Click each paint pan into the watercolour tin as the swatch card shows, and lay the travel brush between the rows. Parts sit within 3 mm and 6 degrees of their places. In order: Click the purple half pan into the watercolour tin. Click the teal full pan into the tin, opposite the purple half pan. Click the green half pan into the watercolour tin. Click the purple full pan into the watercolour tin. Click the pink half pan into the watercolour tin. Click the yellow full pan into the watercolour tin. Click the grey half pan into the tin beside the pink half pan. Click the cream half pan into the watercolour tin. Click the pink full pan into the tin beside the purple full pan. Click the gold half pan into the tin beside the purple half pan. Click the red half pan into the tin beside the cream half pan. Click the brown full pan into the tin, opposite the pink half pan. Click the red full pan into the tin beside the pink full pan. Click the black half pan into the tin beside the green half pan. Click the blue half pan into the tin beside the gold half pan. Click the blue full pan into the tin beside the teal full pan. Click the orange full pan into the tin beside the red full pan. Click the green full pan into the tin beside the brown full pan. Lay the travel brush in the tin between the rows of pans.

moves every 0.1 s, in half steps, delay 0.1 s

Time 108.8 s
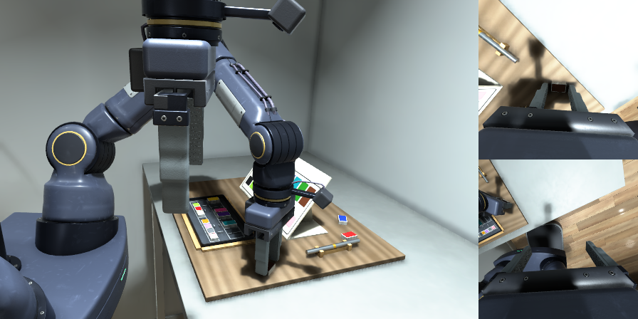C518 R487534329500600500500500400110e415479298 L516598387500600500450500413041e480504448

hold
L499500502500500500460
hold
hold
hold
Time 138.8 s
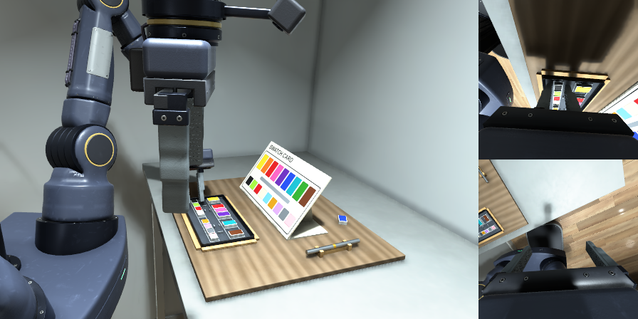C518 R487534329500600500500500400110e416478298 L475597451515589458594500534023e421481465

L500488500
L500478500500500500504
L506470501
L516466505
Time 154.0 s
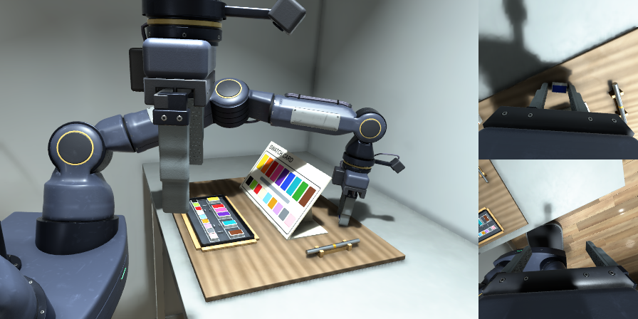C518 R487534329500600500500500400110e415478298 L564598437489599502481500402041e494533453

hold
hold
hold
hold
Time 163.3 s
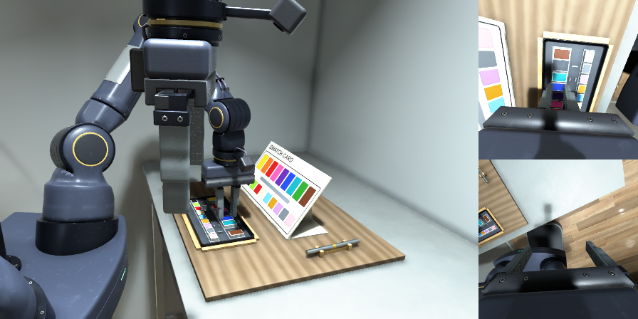C518 R487534329500600500500500400110e416478298 L496594431500600500406500466021e447495478

L524458526498502499500
L537448542500506500500
L551440555500510500500
L557434564500514500500e493508515
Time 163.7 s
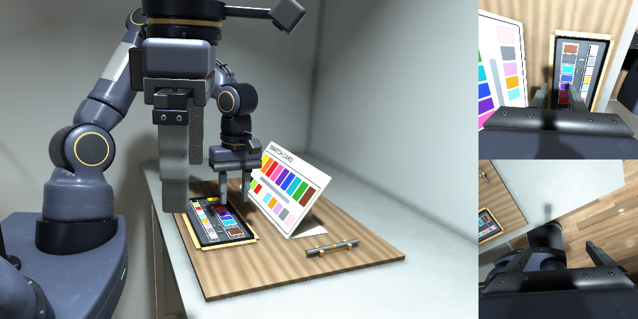C518 R487534329500600500500500400110e415478298 L502584437500600500405500469041e443494478

L562432567501518498500e504514517
L562436567501520498500
L562438567500520500500
L564440568500520500500
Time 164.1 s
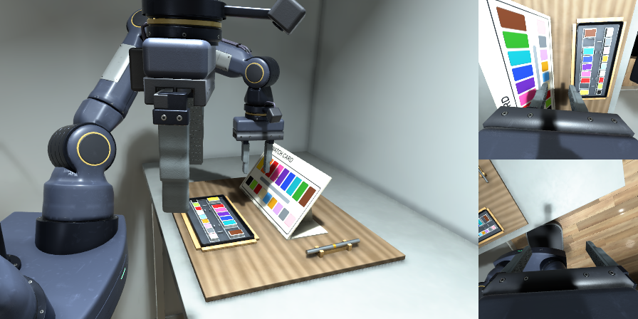C518 R487534329500600500500500400110e415478298 L515571451500600499402500481041e445497481

L569448571501520498500
L571462572503520499500
L576478578503520499500
L576498578500520500500
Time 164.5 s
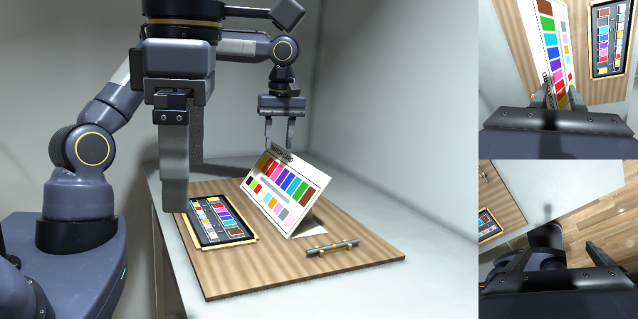C518 R487534329500600500500500400110e415478298 L530561466500600500400500496041e455504483

L571522579500520500500
L559546576501520498500
L541570570501520498500e538562514
L525588562501518498500e524560522
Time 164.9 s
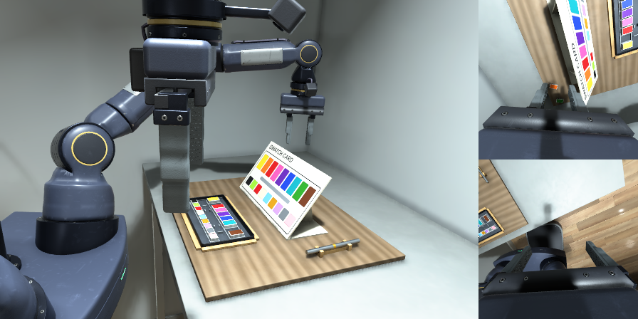C518 R487534329500600500500500400110e415478298 L544567483499600499401499510041e467516484

L511594551501514498500e510552525
L502590542501510498500e501544524
L496572528501506498500e497534520
L495552520
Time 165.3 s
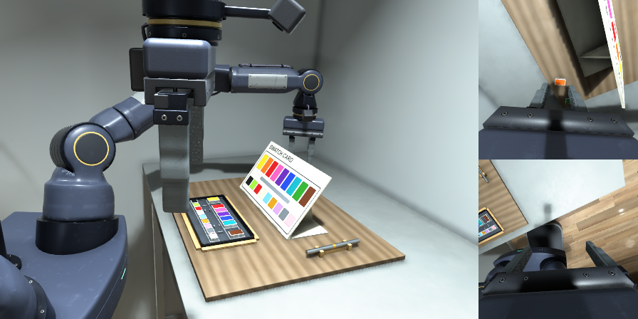C518 R487534329500600500500500400110e415478298 L546586493499600499402500520041e468526489

L494532510
L495520504
L498512499
L498506499
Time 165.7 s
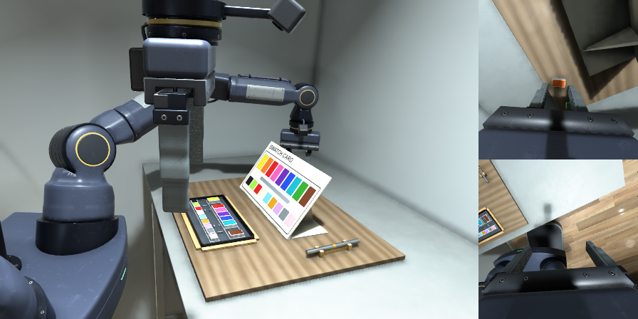C518 R487534329500600500500500400110e415479298 L545593495500600499402500520041e468528490

hold
hold
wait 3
L499498497
hold
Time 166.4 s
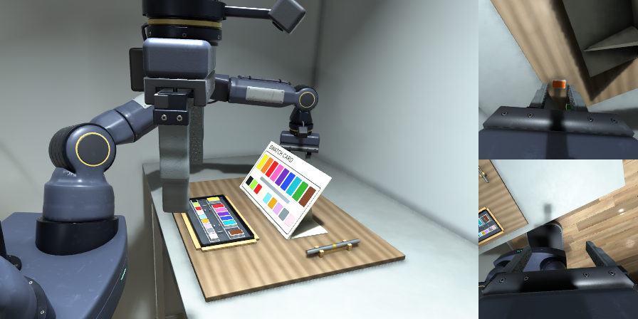C518 R487534329500600500500500400110e415479298 L546593495500600500402500520041e468528490

hold
hold
L497508498
L497518498
L497522498
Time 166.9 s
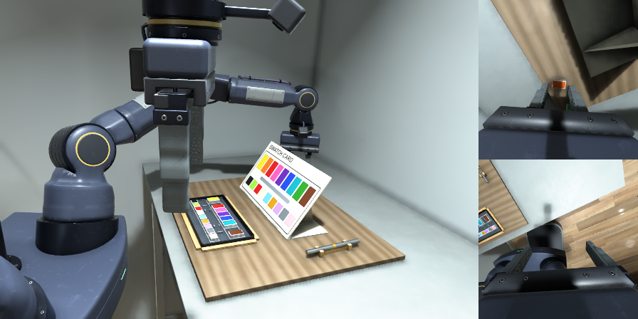C518 R487534329500600500500500400110e415479298 L546594495500600499402500520041e468529490

L498518499
L498510499
hold
hold
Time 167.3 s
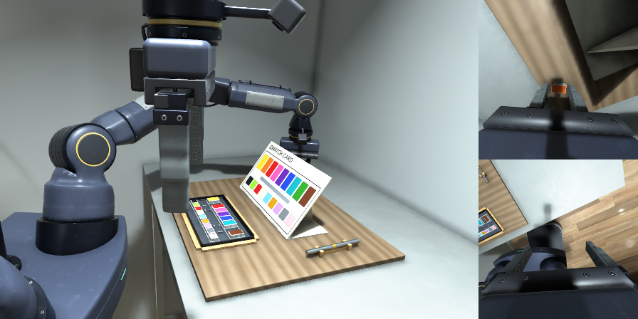C518 R487534329500600500500500400110e415479298 L545598495500600499402500520041e468530491

L498498499503502499460
hold
L498498499500500500500
hold
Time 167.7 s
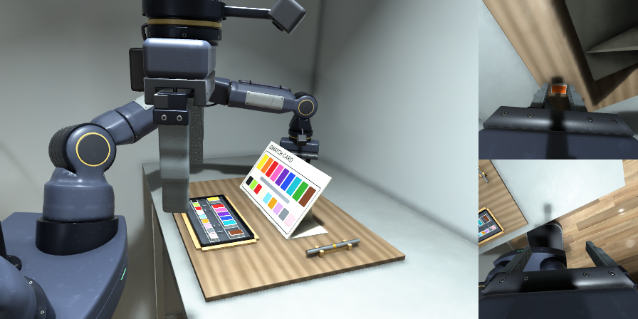C518 R487534329500600500500500400110e415479298 L545598495500600500402500521029e468530491

hold
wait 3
L498488499
L498478499
L499466497
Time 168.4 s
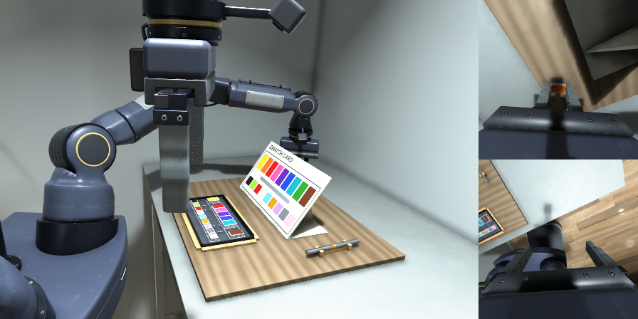C518 R487534329500600500500500400110e415479298 L545596495500600500402500520029e468529490

L500458496
L499438490500498500500
L496418483500494500500e497470486
L487402475500488500500e490460486
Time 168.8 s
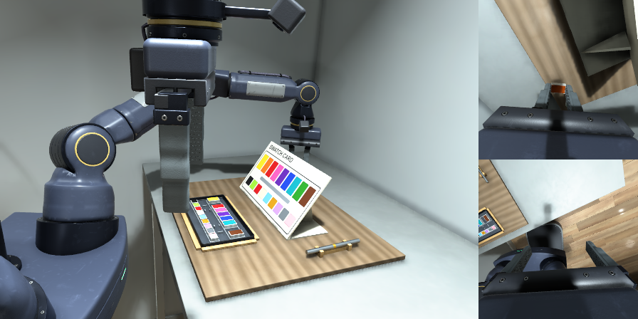C518 R487534329500600500500500400110e415479298 L546584493500600500402500518029e467524488

L478400470500484500500
L465404462500482500500
L452414456500482500500
L435438450500480500500
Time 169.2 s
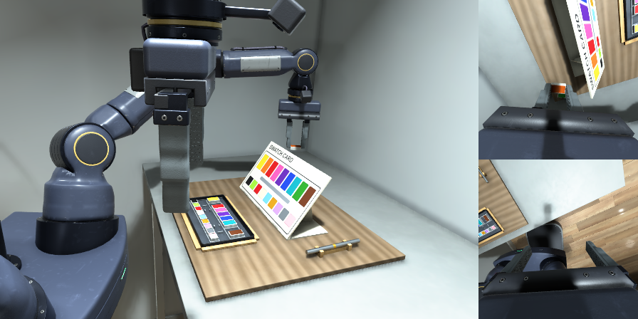C518 R487534329500600500500500400110e415478298 L539564486500600500400500506029e461512486

L420462443500480500500
L411494442499480502500e422448501
L413518444499480502500e424456498
L414540445497480501500
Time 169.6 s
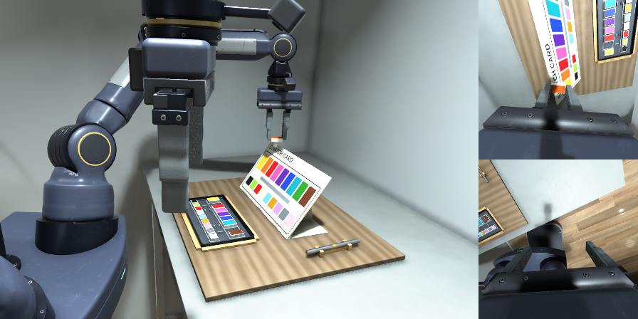C518 R487534329500600500500500400110e415478298 L522562474500600501400500491029e444500485

L418552447497480501500
L419560448499480502500
L424564448500480500500
L427564450500480500500
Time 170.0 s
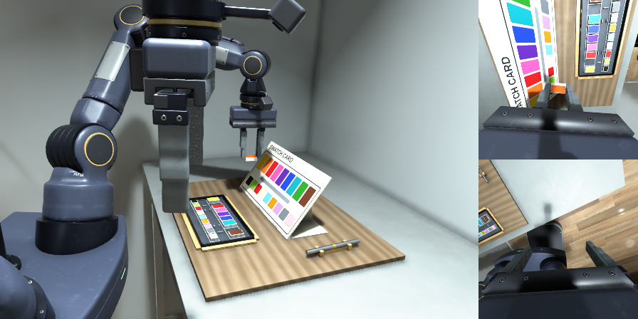C518 R487534329500600500500500400110e415478298 L505574463500600501403500477029e433492481

L428564453498482499500
L433560456498488499500
L442554461500492500500e490494494
L455544470
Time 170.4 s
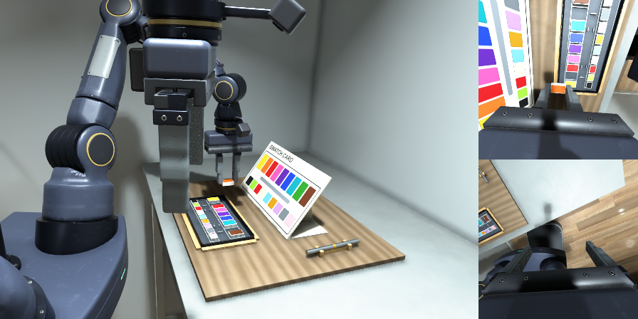C518 R487534329500600500500500400110e416478298 L492587454500600500406501467029e428488477

L470532479
L484522488
L493516493
L497510498
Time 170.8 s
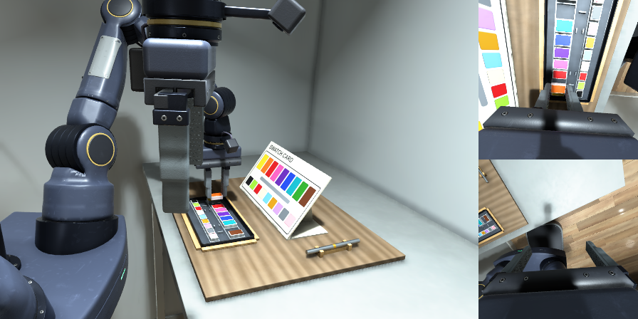C518 R487534329500600500500500400110e416478298 L488593451500600500406500467029e429489478

L498504499
hold
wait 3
L497498501500498500500
hold
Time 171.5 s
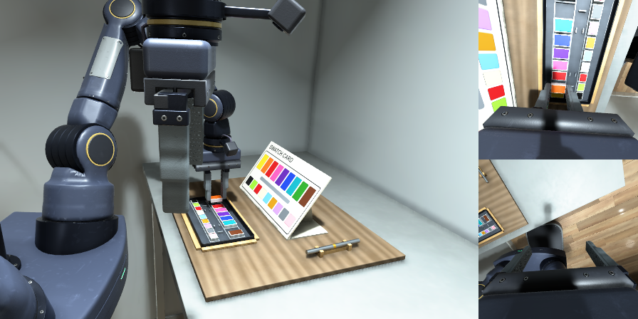C518 R487534329500600500500500400110e416478298 L488593451500600500406500466029e430489478

hold
L498500499
hold
L499504497
L499508497
L498512499
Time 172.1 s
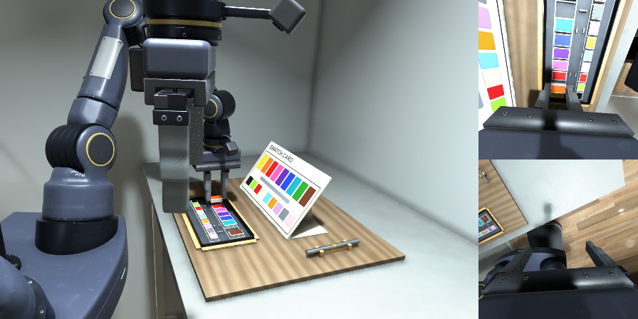C518 R487534329500600500500500400110e416478298 L488594451500600500406500466029e431490479

L497512501
L498512499
L498512499
L498514499
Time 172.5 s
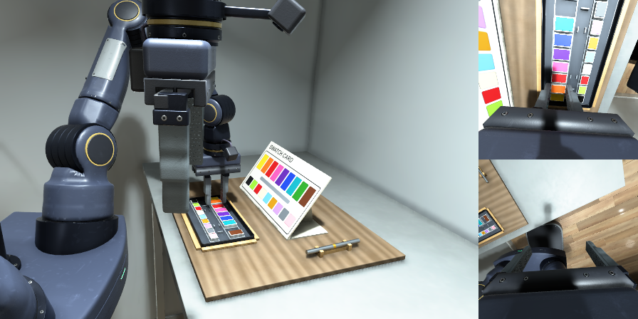C518 R487534329500600500500500400110e416478298 L488597451500600500406500466029e432491480

L498520499
hold
L497518501
hold
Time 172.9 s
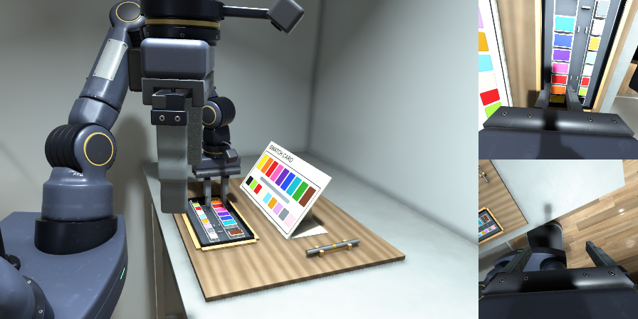C518 R487534329500600500500500400110e416478298 L488597451500600501406500466029e433492480

hold
L497520501500498500500
L497522501
hold
hold
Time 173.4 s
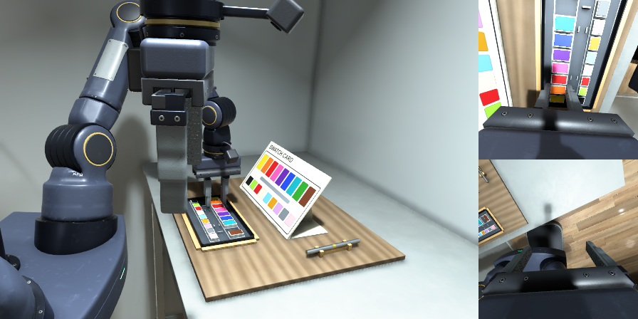C518 R487534329500600500500500400110e416478298 L488597451499600501406500466029e433492481

L498512499
L498502499498500499510
L498500499498500499508
hold
hold
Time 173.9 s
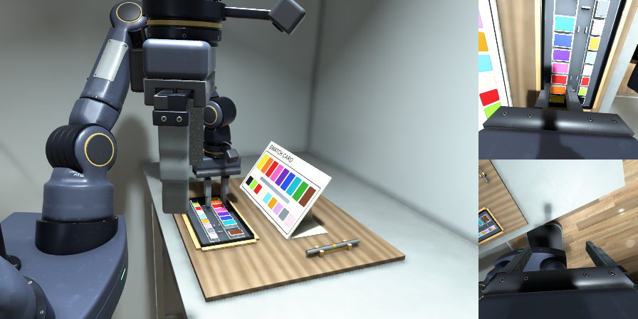C518 R487534329500600500500500400110e416478298 L488597451499600501406500466029e433492480

hold
hold
L497500498
L497490498
L497480498
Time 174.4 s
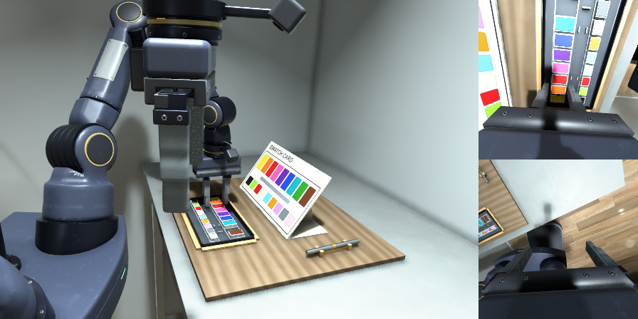C518 R487534329500600500500500400110e416478298 L488597451500600500406500466037e432491480

L497482501
L498490503
hold
hold
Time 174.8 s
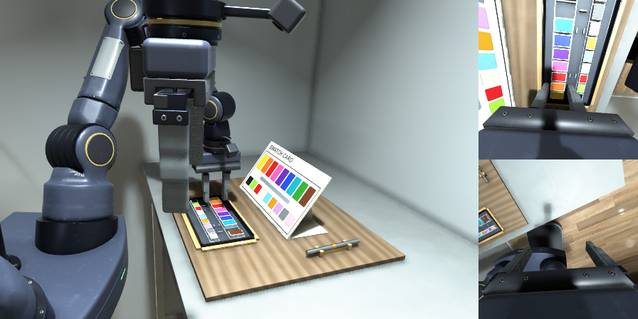C518 R487534329500600500500500400110e416478298 L488594451500600500406500466037e430490478

hold
L498500499498500499484
hold
L498500499500500500500
hold
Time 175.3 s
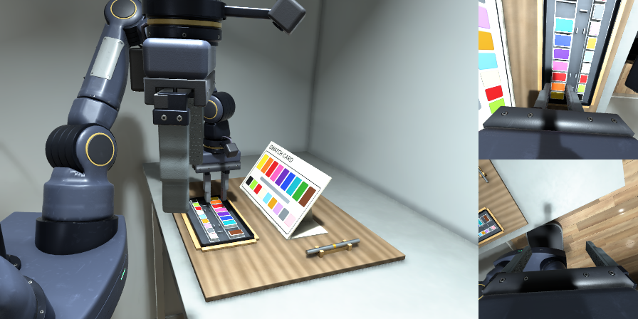C518 R487534329500600500500500400110e416478298 L488595451500600500406500466021e430490478

hold
L497498501
L497500501
L498502499
L498506499
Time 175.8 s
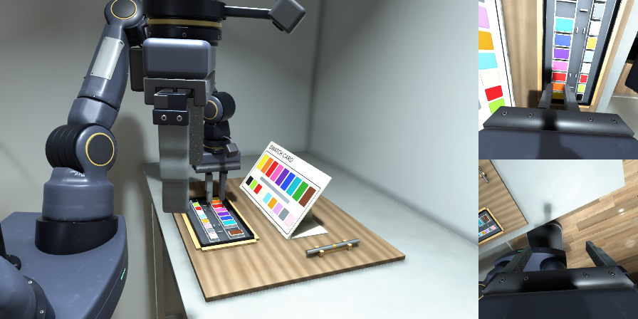C518 R487534329500600500500500400110e416478298 L488595451500600500406500466021e431490479

L498510499
L498514499
L498516499
L498520499
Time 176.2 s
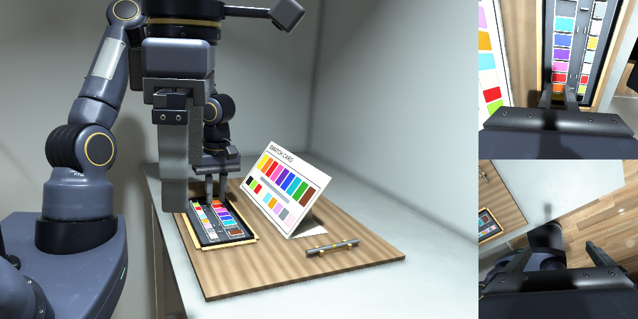C518 R487534329500600500500500400110e416478298 L488596451500600500406500466021e432490479

L498524499
hold
L498524499
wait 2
L498512499
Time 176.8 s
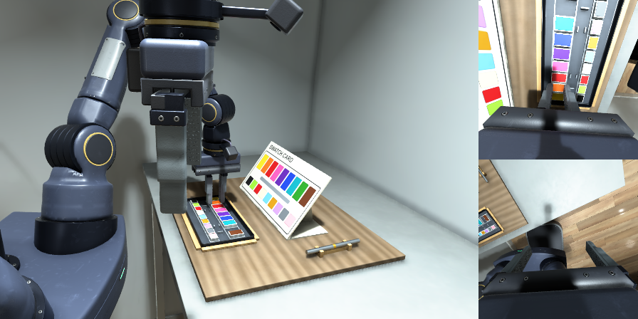C518 R487534329500600500500500400110e416478298 L488596451500600501406500466021e432491479

L498500499
L498490499e491498499
L498480499500500500520
L500474507
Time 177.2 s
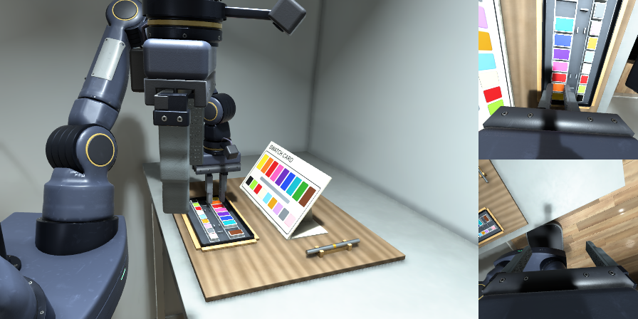C518 R487534329500600500500500400110e416479298 L488594451499600500406500466021e430490479

L506472520
L513470543498502499500
L519466568498506499500
L524466590500512500500
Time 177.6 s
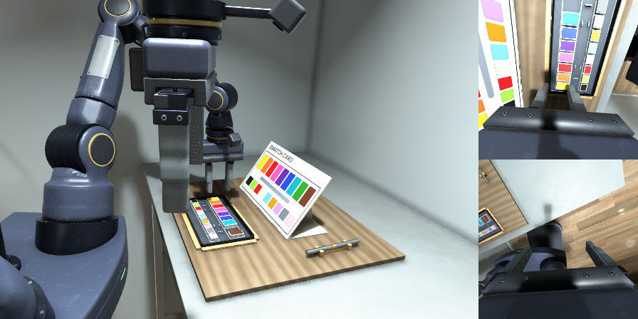C518 R487534329500600500500500400110e416478298 L490588460500600499405500468041e426488477

L528468602502518501500
L532474607500522500500e501526536
L538478606501522498500e508536545
L546482604501520498500
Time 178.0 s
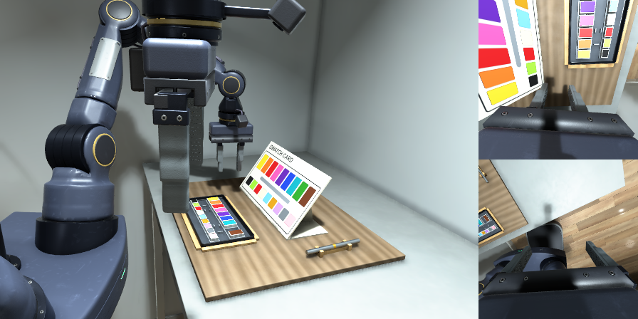C518 R487534329500600500500500400110e415478298 L498582481500600499402500481041e426493483

L558488597503520499500
L573496580503522499500
L587504568500522500500
L599512557500522500500
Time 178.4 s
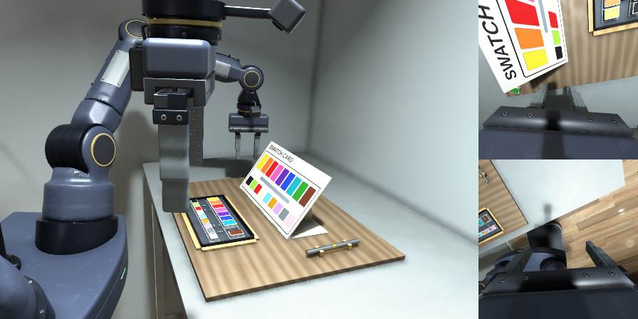C518 R487534329500600500500500400110e415478298 L513581500500600499400500497041e437505493

L600518548503520499500
L593526539503516499500
L583532533501512498500e585574499
L563534523501508498500e566562496
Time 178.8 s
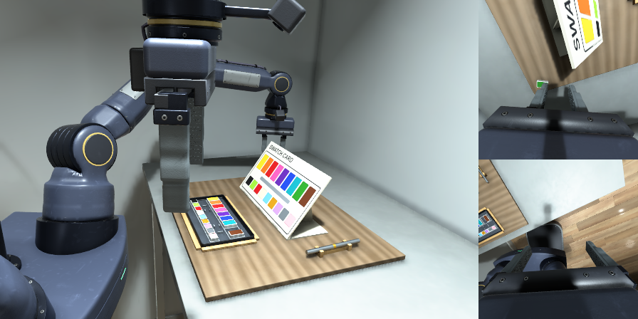C518 R487534329500600500500500400110e415478298 L532587509499600499400499509041e456521495

L544530516
L524520508
L511514502
L503510499
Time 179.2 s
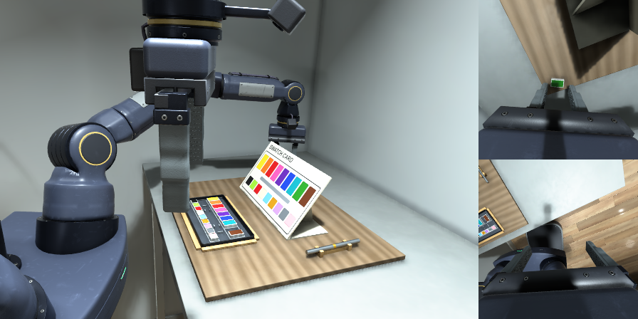C518 R487534329500600500500500400110e415478298 L538592512499600499401499510041e463528494

L501506498
hold
hold
hold
L498508496
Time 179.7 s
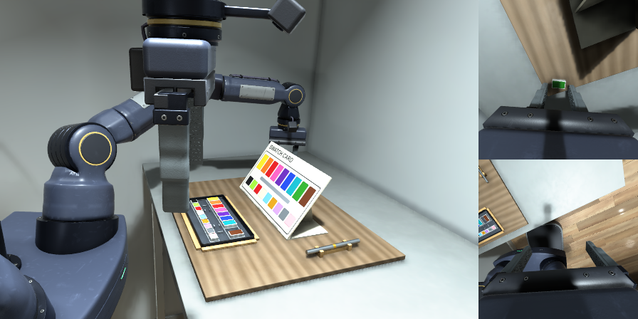C518 R487534329500600500500500400110e415478298 L539593512500600500401500510041e463528494

L498518496
L498522499
L497518501501500498500
L498510499
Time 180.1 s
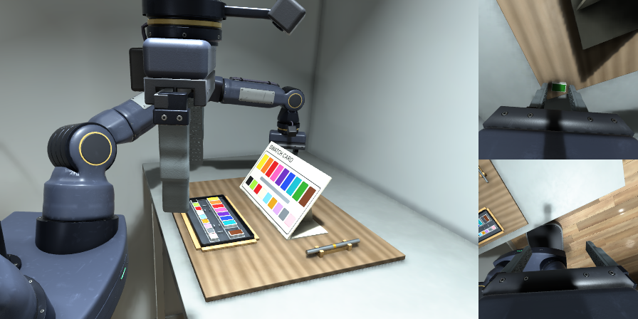C518 R487534329500600500500500400110e415478298 L539597511500600500401500510041e463530495

hold
hold
L498498499500500500460
L498500499
hold
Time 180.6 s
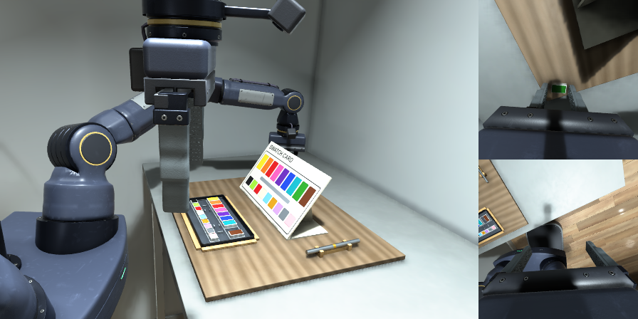C518 R487534329500600500500500400110e415478298 L539598512500600500401500510041e462530495

hold
hold
hold
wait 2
L498488499
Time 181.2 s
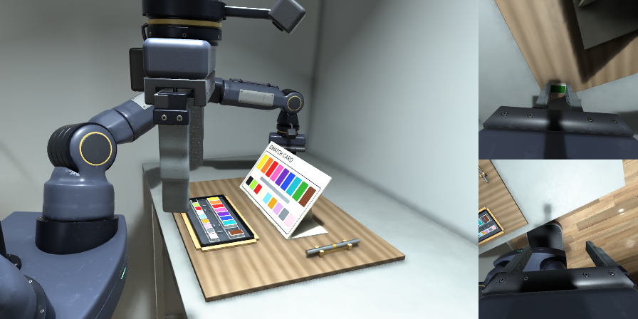C518 R487534329500600500500500400110e415478298 L539598512500600500401500510029e462530495

L497478498
L492470497
L484466492
L465454488500498500500
